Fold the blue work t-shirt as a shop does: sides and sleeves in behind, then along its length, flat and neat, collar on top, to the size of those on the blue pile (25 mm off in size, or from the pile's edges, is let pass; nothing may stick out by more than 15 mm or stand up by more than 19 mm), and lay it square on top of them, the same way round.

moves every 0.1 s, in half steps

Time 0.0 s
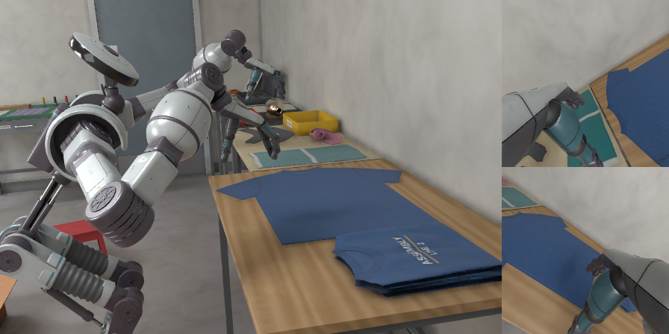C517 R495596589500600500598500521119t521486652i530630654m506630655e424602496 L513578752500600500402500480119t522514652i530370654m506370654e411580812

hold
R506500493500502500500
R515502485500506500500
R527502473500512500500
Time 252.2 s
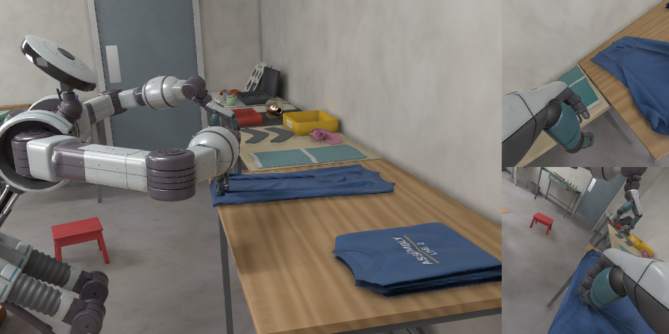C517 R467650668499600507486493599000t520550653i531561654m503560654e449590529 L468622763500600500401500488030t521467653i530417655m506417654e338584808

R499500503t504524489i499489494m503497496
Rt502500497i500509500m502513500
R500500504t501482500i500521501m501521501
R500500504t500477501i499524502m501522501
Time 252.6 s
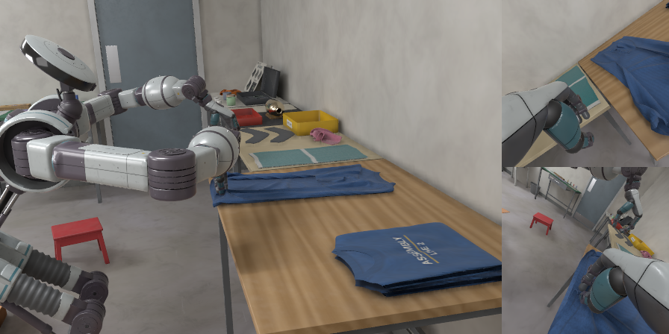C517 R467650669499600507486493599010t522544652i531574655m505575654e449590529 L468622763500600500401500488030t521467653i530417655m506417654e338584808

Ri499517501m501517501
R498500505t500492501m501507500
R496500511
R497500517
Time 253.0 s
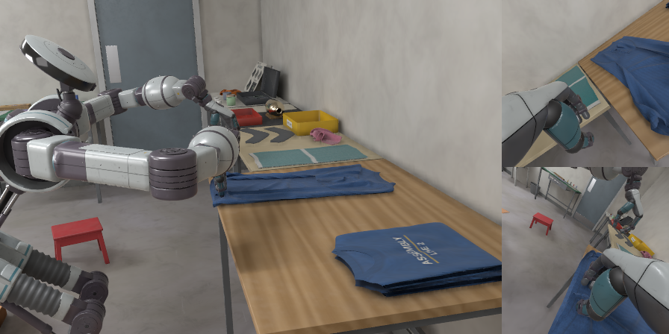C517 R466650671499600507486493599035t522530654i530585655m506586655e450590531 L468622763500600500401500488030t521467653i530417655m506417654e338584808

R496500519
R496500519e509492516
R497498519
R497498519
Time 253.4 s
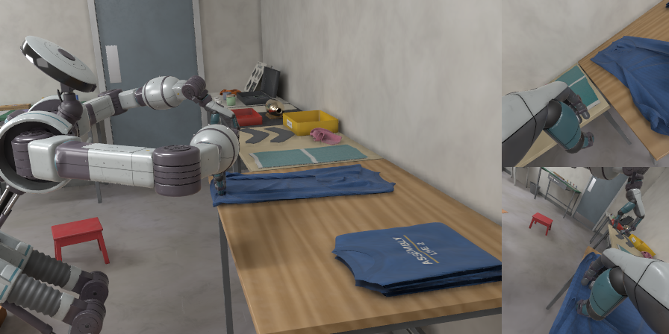C517 R465649675499600507486493599035t522530654i530586655m506586655e451589534 L468622763500600500401500488030t521467653i530417655m506417654e338585808

R496498519
R496500519
R496498519
R496500519
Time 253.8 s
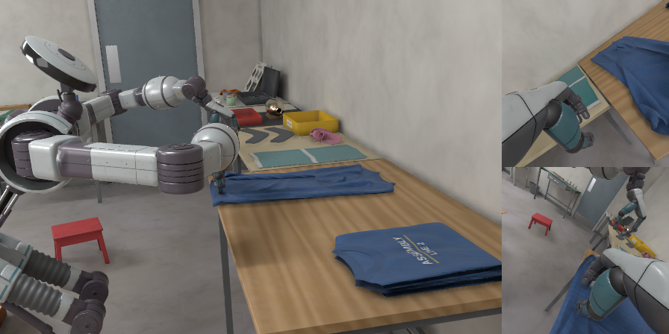C517 R464649679499600507486493599035t522530654i530586655m506586655e453589538 L468622763500600500401500488030t521467653i530417655m506417654e338585808

R496500519
R497498519
R499492518
R500486520
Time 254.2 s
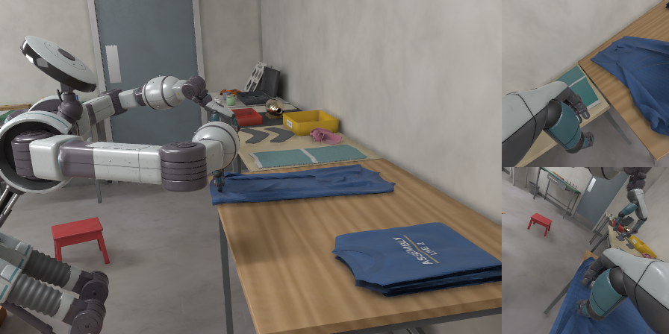C517 R464648683499600507486493599035t522530654i530586655m506586655e455589541 L468622763500600500401500488030t521467653i530417655m506417654e338585808

R501478526503500501500e508486523
R501472532
R504472538504500500500
R504478544
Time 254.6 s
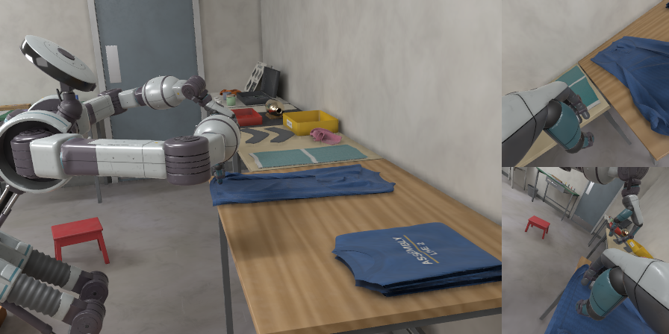C517 R464643690499600509486491599035t522530654i530586655m506586655e457587547 L468622763500600500401500488030t521467653i530417655m506417654e338584808

R506486548504500500500
R507494550e513498544
R508498549504500500500e512498541
R509498551
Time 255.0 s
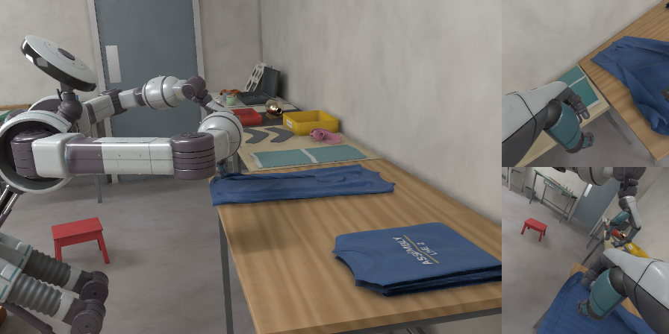C517 R466641701498599512486488598035t522530654i530586655m506586655e459586556 L468622763500600500401500488030t521467653i530417655m506417654e338584808

R509500551504500500500
R512500552
R513500549504500498500
R511500543504500498500e506502539
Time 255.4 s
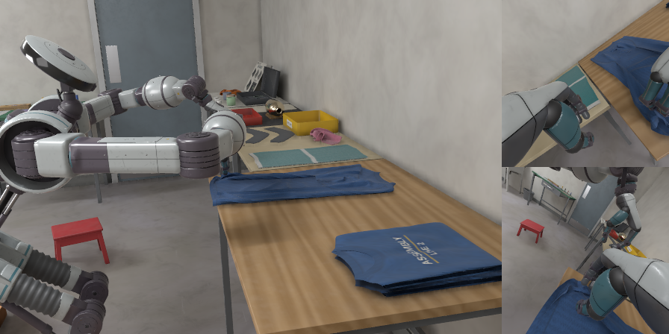C517 R468641712498599514486486598035t522530654i530586655m506586655e461588566 L468622763500600500401500488030t521467653i530417655m506417654e338584808

R508502534e504500529
R507500525503500501500e503502521
Re501504508
R502500504502500499500
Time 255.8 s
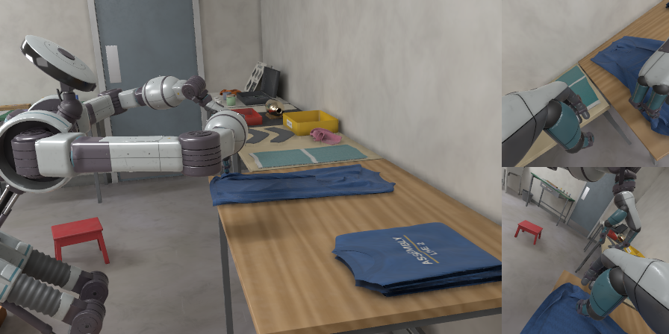C517 R469641717497599515486485598035t522530654i530586655m506586655e462589571 L468622763500600500401500488030t521467653i530417655m506417654e338584808

hold
hold
R500504500
R500510500
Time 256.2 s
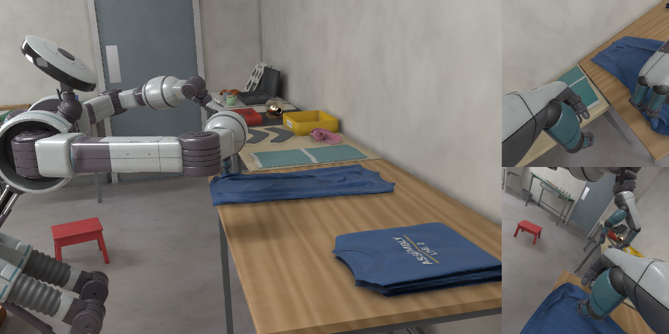C517 R469642717498599516486484598035t522530654i530586655m506586655e462589571 L468622763500600500401500488030t521467653i530417655m506417654e338584808

R501516502
R501518502
R499520503
R499524503
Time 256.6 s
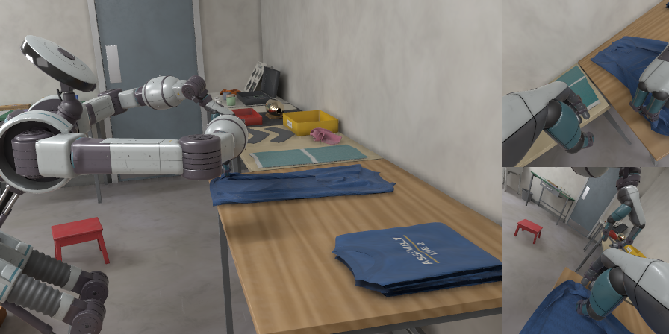C517 R469646717498599515486484598035t522530654i530586655m506586655e462591571 L468622763500600500401500488030t521467653i530417655m506417654e338584808

R499524503
R499520503
R501514502
R500512500
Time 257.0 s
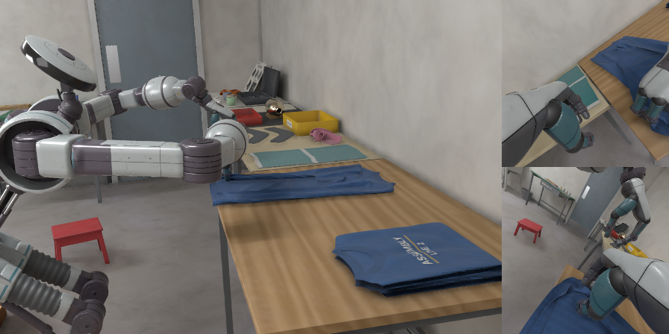C517 R469650718498599516486484598035t522530654i530586655m506586655e462594572 L468622763500600500401500488030t521467653i530417655m506417654e338584808

hold
hold
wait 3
Rt500505500i500495500m500497500
Rt500507500i500493500m500495500
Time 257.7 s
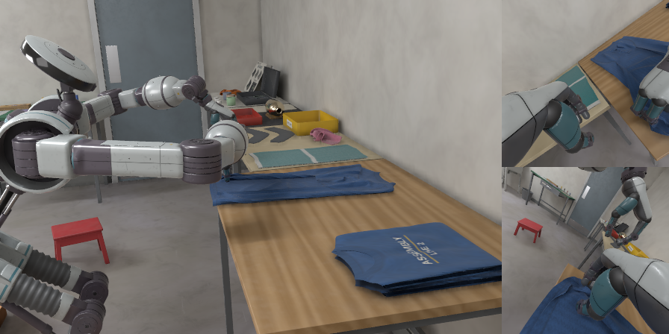C517 R469651718498599516486484598034t522531654i530585655m506585655e462595572 L468622763500600500401500488030t521467653i530417655m506417654e338584808

R501500497497500499500m500495500
Rt500506500i500493500m500495500
R501500497t500506500i500493500m500495500
R500502496498500501500t500506500i500493500m500495500
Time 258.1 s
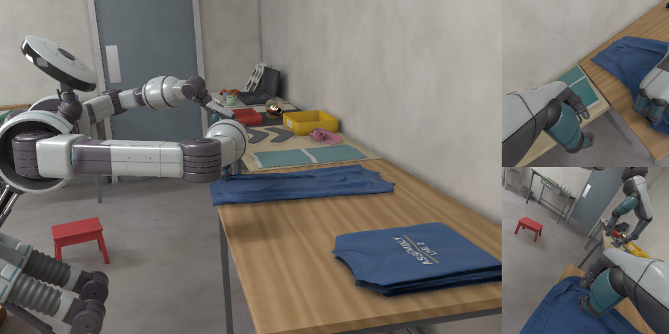C517 R469651717498599514486486598018t522539654i530576655m506579655e462594572 L468622763500600500401500488030t521467653i530417655m506417654e338584808

Rt500506500i500493500m500495500e501488502
R501500497t500506500i500493500m500495500
R501500497497500499500t500506499i500493499m500495499
Rt500506499i500492499m500494500
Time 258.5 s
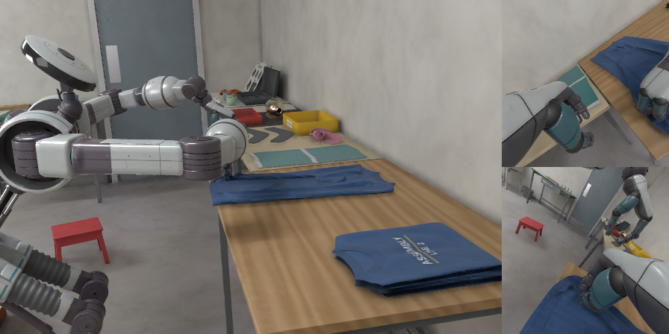C517 R469651716498599513486487598004t522546654i530568655m506573655e462592572 L468622763500600500401500488030t521467653i530417655m506417654e338584808

R499500498t500506499i500493499m500495500
Rm500495500
R501500497t500501499i500496499m500494499
Ri500497499m500494499
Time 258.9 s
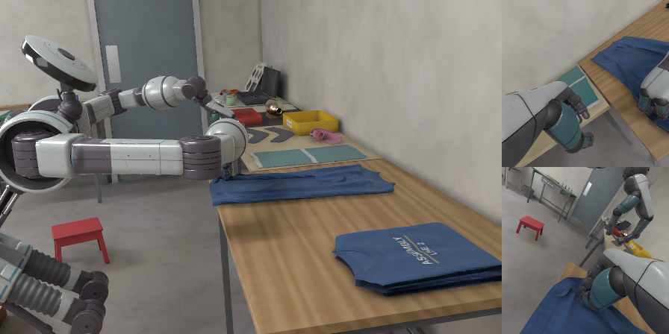C517 R469651716498599513486487598000t522546654i530565656m506567655e462592572 L468622763500600500401500488030t521467653i530417655m506417654e338584808

Rm500494500
Rm500495500
Rt501516495i499489496m500497498
Rt503529489i498480492m501494495
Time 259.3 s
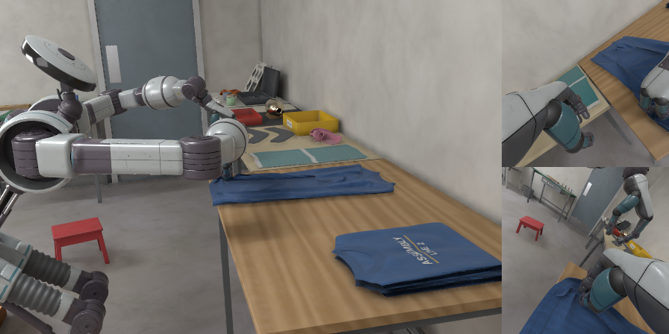C517 R469651716498599513486487598000t522544654i530564655m506562655e462592572 L468622763500600500401500488030t521467653i530417655m506417654e338584808

Rt504539483i498473487m501491493
hold
hold
R500496500
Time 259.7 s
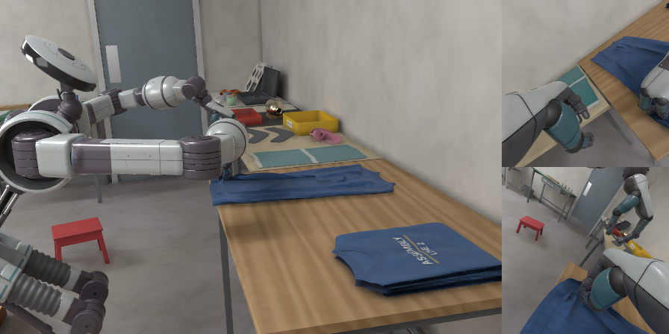C517 R469651716498599512486487598000t521547653i529563655m506563653e462592572 L468622763500600500401500488030t521467653i530417655m506417654e338584808

R499490498m501490495
R500484496
R499480492
R499478487497500499500
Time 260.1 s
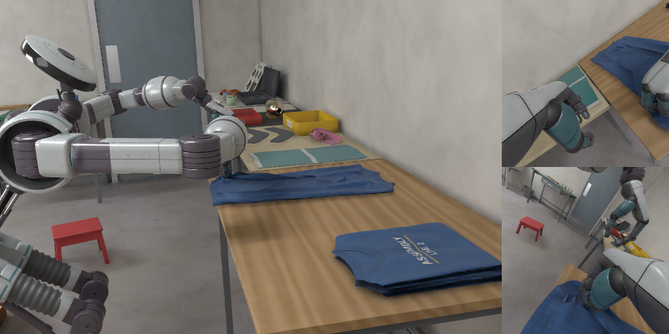C517 R469647714499599512486487598000t521547653i529563655m507563654e462591570 L468622763500600500401500488030t521467653i530417655m506417654e338584808

R497480484
R496482482498500501500
R496486482498500501500
R499490483
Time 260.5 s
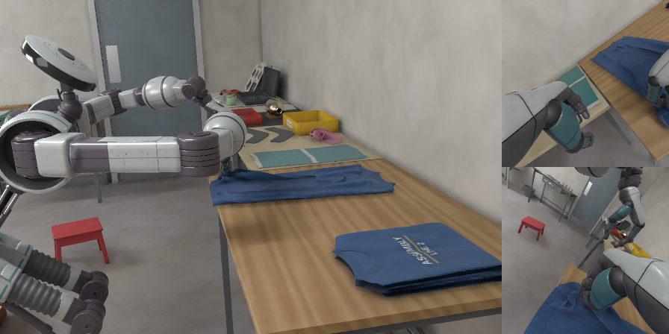C517 R469644710499599511486489598000t521547653i529563655m507563654e462588567 L468622763500600500401500488030t521467653i530417655m506417654e338584808

R499494487498500501500
R499496494
R499498498
hold
hold
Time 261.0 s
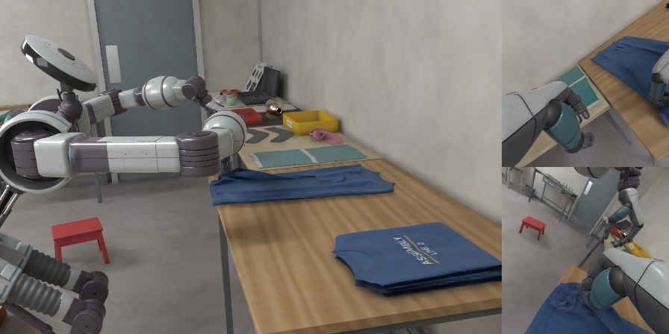C517 R469643709499599510486490598000t521547653i529563655m507563654e461588566 L468622763500600500401500488030t521467653i530417655m506417654e338584808

hold
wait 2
R499502494
R499504487497500499500
R500506480e497490484
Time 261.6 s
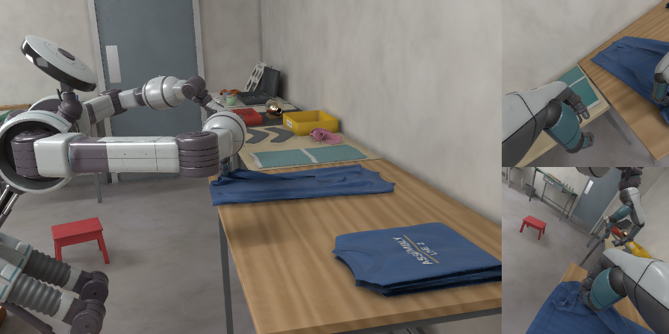C517 R468644707499600509486491599000t521547653i529563655m507563654e461588565 L468622763500600500401500488030t521467653i530417655m506417654e338584808

R499508478496500500500
R498512481493500499500
R497514488493500499500
R498516495491500500500
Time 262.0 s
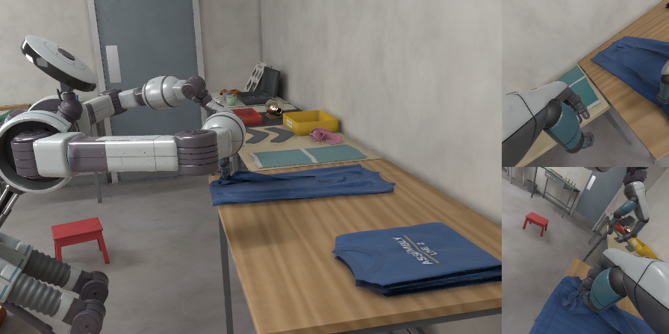C517 R468646704500600505486495599000t521547653i529563655m507563654e461586563 L468622763500600500401500488030t521467653i530417655m506417654e338584808

R499520498491500500500
R500518500493500499500
R500514500495500498500
hold
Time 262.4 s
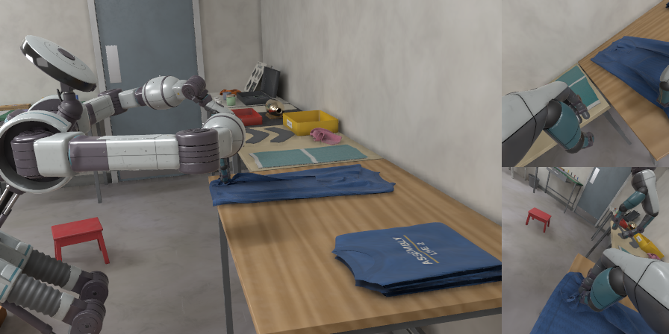C517 R468650703501600500486500599000t521548653i529563655m507563654e461586566 L468622763500600500401500488030t521467653i530417655m506417654e338584808

hold
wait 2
R499502498t505535484i499475488
R499502494498500501500t503523490i499487494m499498497
R500500491t501501498i500507499m499511500
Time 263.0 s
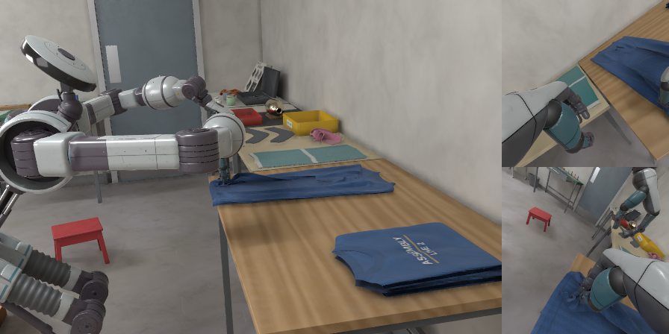C517 R468650703500600499486501599000t521548653i529564655m507564653e461586565 L468622763500600500401500488030t521467653i530417655m506417654e338584808

R500500491t500486500i501518501m499518501
R501500493t501483500i501520500m500518501
R501502493t501483501i501517499m500513501
R503500492498500501500t500493500i500507499m500505500
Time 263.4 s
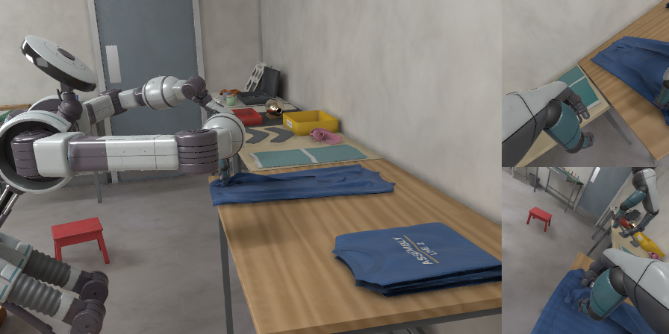C517 R468650701500600499486501599031t521532653i530584654m506583654e461586564 L468622763500600500401500488030t521467653i530417655m506417654e338584808

R502502490t500499501i500501500
R501500488497500499500
R500500485
R502498484i500499500e497490488
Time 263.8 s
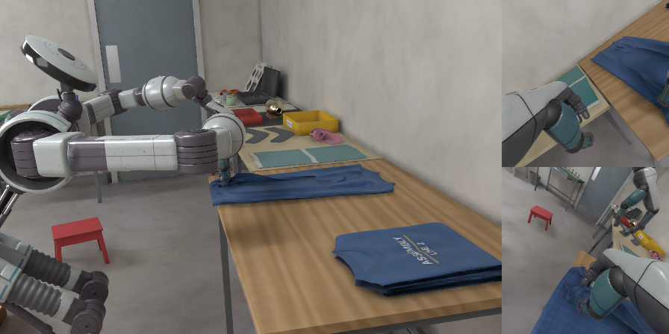C517 R469650698501600498486502599031t521533654i530584655m506584654e461585562 L468622763500600500401500488030t521467653i530417655m506417654e338584808

R502500484
R502500484498500501500
R503502483
R504500485497500499500
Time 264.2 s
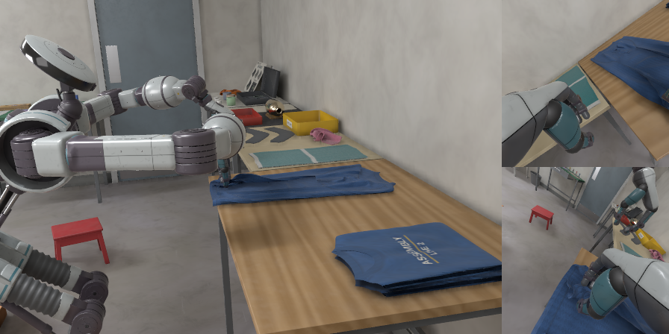C517 R469650694500600497486503599031t521533654i530583655m506584654e460584559 L468622763500600500401500488030t521467653i530417655m506417654e338584808

R502500484
R502500484
R502500484498500501500
R502502484
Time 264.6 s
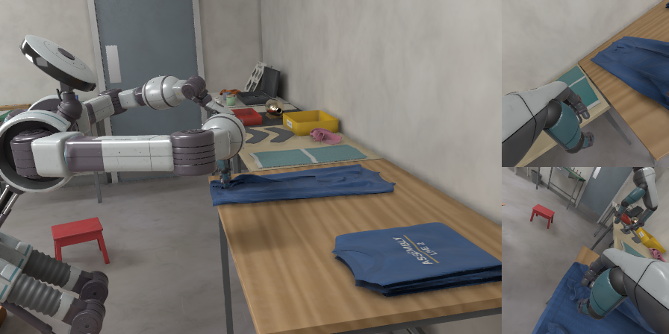C517 R470650691501600496486504599031t521533654i530583655m506584654e459584557 L468622763500600500401500488030t521467653i530417655m506417654e338584808

R503500483497500499500
R503494481
R504484479500500500500
R505472476503500501500e491488471
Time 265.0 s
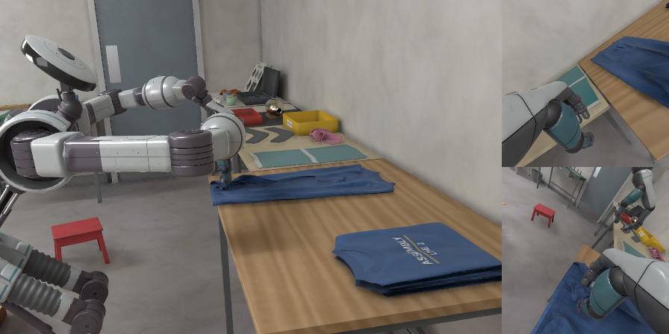C517 R470648687501600495486505599031t521533654i530583655m506584654e458584553 L468622763500600500401500488030t521467653i530417655m506417654e338584808

R508462473504500500500e490484467
R510456478504500500500e491486469
R512456484505500502500e492490477
R514462492
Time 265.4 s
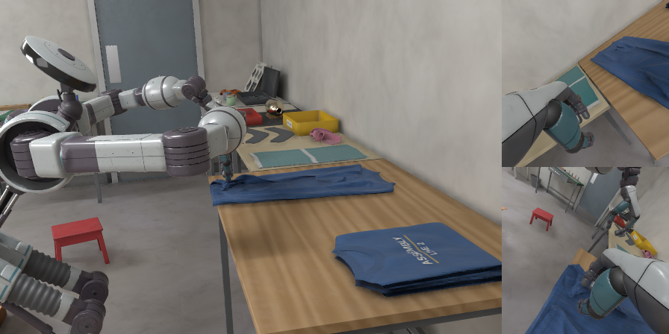C517 R473639682501600499486501599031t521533654i530583655m506584654e457581547 L468622763500600500401500488030t521467653i530417655m506417654e338585808

R512470497503500501500
R506486499
hold
hold
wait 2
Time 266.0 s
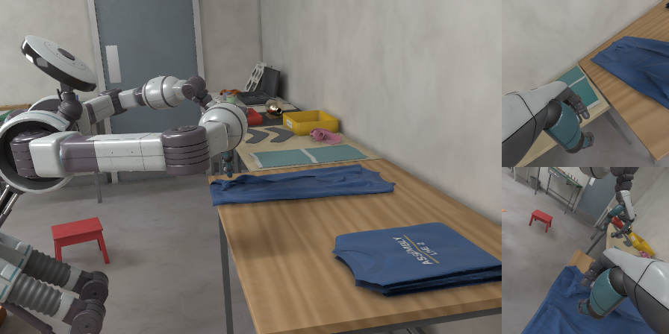C517 R474636682500600500486500599031t521533654i530583655m506584654e456580547 L468622763500600500401500488030t521467653i530417655m506417654e338584808

R496504502t500502500i500499500
R495508502503500501500t500506499i500497499m500499500
R492514501507500501500t500502500i500498500
R490518502507500501500t500503499
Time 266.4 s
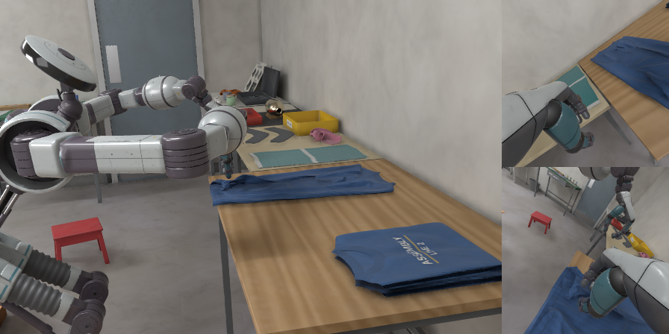C517 R473638683500600503486497599026t521536653i530581654m506583654e456582546 L468622763500600500401500488030t521467653i530417655m506417654e338584808

R489522500507500501500t500498500m500498500
R490522502509500500500
R490526502509500500500
R492526501509500500500e495520489
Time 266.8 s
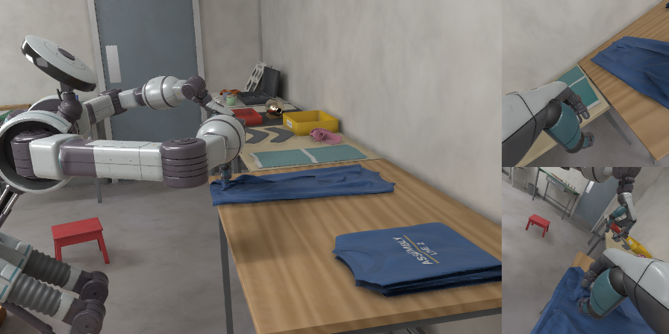C517 R470643684499600509486491599026t521535653i530581655m506581654e455587543 L468622763500600500401500488030t521467653i530417655m506417654e338584808

R496526500507500501500e495518489
R497526499507500501500e496520491
R498526501
R500520500503500501500
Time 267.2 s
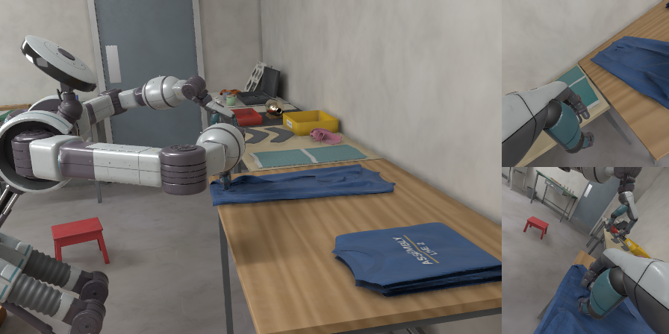C517 R470648684498599513486487598026t521535653i530581655m506581654e454591541 L468622763500600500401500488030t521467653i530417655m506417654e338584808

R498516501
R500512500
R500506500
hold
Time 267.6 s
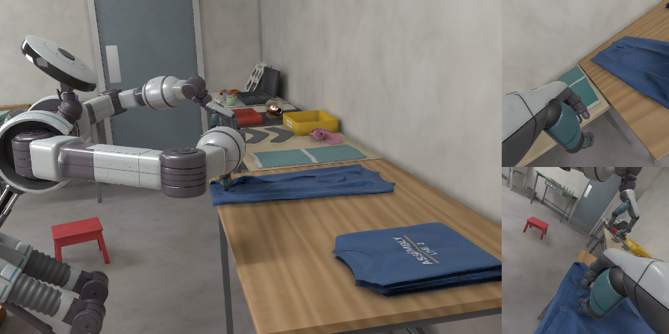C517 R470650684498599513486487598026t521535653i530581655m506581654e454593541 L468622763500600500401500488030t521467653i530417655m506417654e338584808

hold
Rt500501500i500498500m500499500
R499498498t500505500i500495500m500496500
Ri500494500
R501500497i500494500m500496500
Rt500504500i500494500m500496500
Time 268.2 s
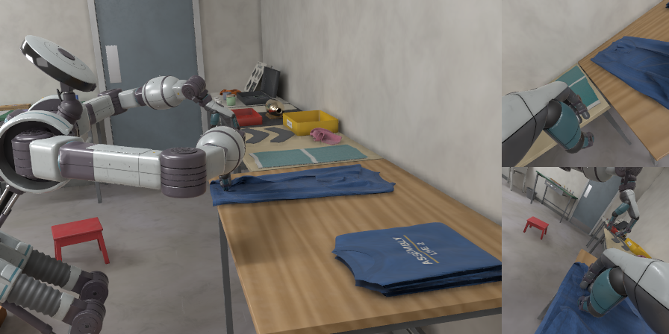C517 R470650683498599513486487598017t521539653i530575655m506577654e454593541 L468622763500600500401500488030t521467653i530417655m506417654e338584808

R502502499497500499500t500504500i500494500m500496500
Rt500504500i500494500m500496500
R499500498t500504500i500494500m500496500
R499500498498500501500t500504500i500494499m500496500
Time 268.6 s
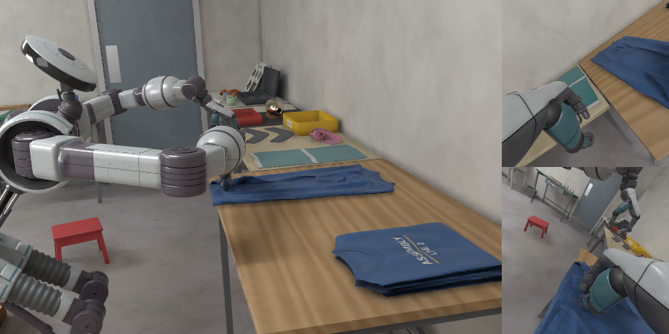C517 R470650683499599512486488598007t521543653i530569655m506573654e454592541 L468622763500600500401500488030t521467653i530417655m506417654e338584808

R499502498t500504500i500493499m500496500
R500502500497500499500t500504500i500494499m500495500
R501502497t500504500m500495500
Rt500505500m500495500
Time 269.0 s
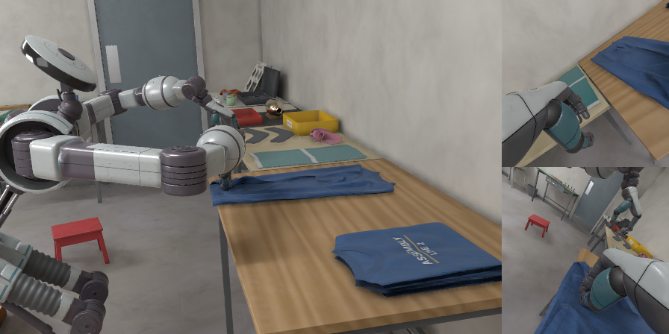C517 R470651683499599511486489598000t521547654i530563655m506567654e454592541 L468622763500600500401500488030t521467653i530417655m506417654e338584808

Rt500506500m500495500
Rt500506499m500495500
Rt500506499m500499500
Rt502516495i499490497m500497498
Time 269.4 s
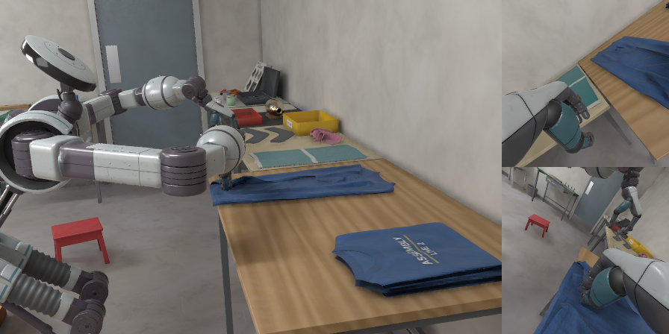C517 R470651683499599511486489598000t521549654i530564655m506562655e454592541 L468622763500600500401500488030t521467653i530417655m506417654e338584808

Rt503528488i499481492m500493495
Rt505537482i498474488m501489494
hold
Ri493481490
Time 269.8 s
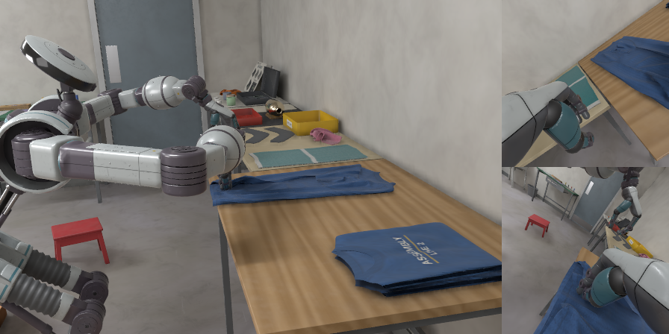C517 R470651683499599511486489598000t519557651i532560654m506562654e454592541 L468622763500600500401500488030t521467653i530417655m506417654e338584808

Ri496478489
hold
hold
R498494501
R497488503
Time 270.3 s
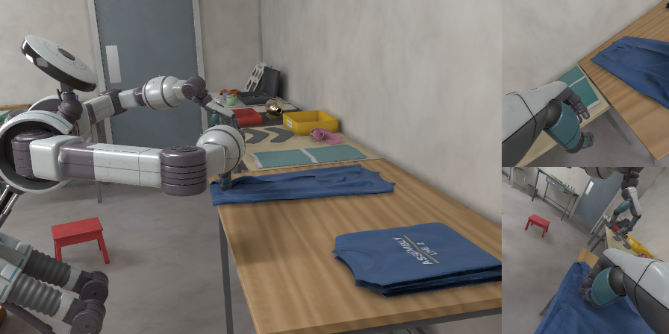C517 R470650683499599511486489598000t519557651i530561654m507563654e454592541 L468622763500600500401500488030t521467653i530417655m506417654e338584808

R498482505
R496478506
R493474510e502484505
R490474513503500501500e502484505
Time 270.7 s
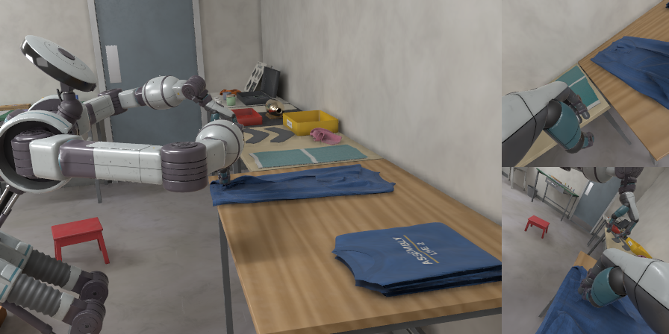C517 R469645685499599511486489598000t519557651i530561654m507563654e455589542 L468622763500600500401500488030t521467653i530417655m506417654e338584808

R491476515504500500500
R492480517504500500500t503495502i499503500m499502500
R493484514
R494490511503500501500t503497501i500501500
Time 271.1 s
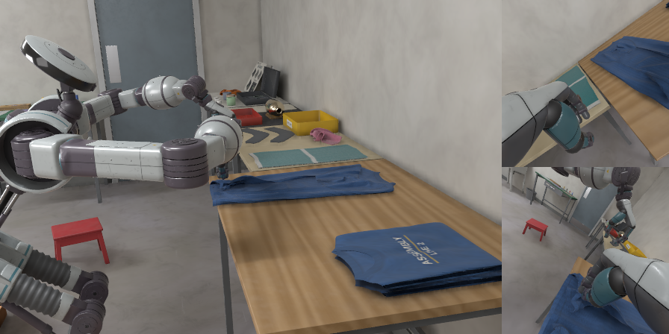C517 R467641688499599513486487598000t518556652i530564655m506564654e455588544 L468622763500600500401500488030t521467653i530417655m506417654e338584808

Rt503506497i500494497m500498499
R499500503t503504498i500495498m500498500
Rt502500499i500498499m499500500
Rt502496500i500501500m499501501
R501498497t501496500i501501501m499502501
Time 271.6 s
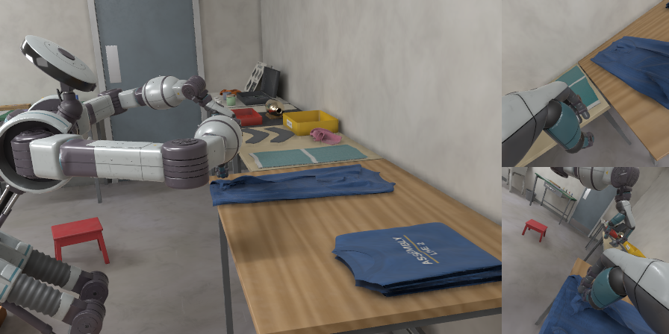C517 R467641688498599514486486598000t518555650i531563654m504564654e456588544 L468622763500600500401500488030t521467653i530417655m506417654e338584808

R503490488498506501500t501491501i502507502m499507502
R508480474496512500500t501482502i502515502m499513502
R516468458496518500500t501478501i500519501m500516500e485462465
R522460446494524501500i499519501m501515500
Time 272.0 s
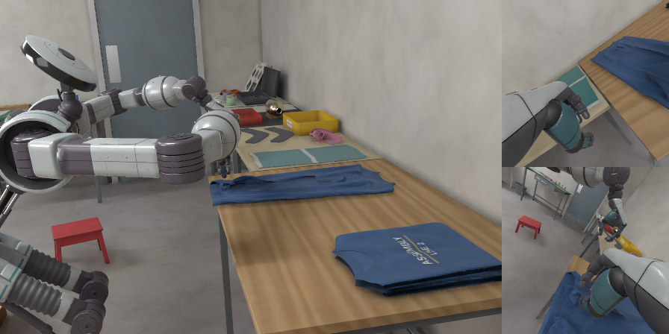C517 R469636682500599511497489599022t519537652i533580656m504578655e454583539 L468622763500600500401500488030t521467653i530417655m506417654e338584808

R525462438492530501500t501491500i498509499m501509499
R527472438492532501500m501504500
R530480439496532500500t501500501i499498499e471470449
R529486441498534501500e470472452
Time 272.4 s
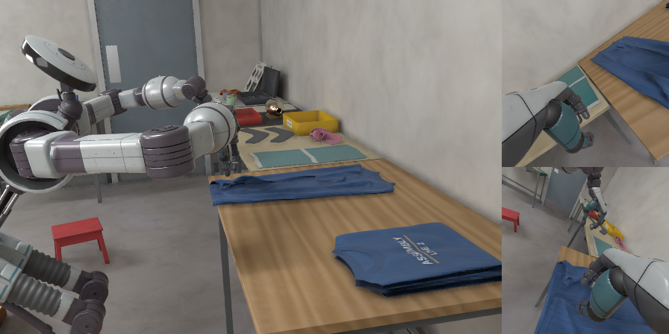C517 R476630668501600507520493598033t520531652i531585655m505585655e448576529 L468622763500600500401500488030t521467653i530417655m506417654e338584808

R527488442498534501500m501499500
R527488442498534501500i499499499
R528492444496534502500
R528492446496534502500t501501500m500499499
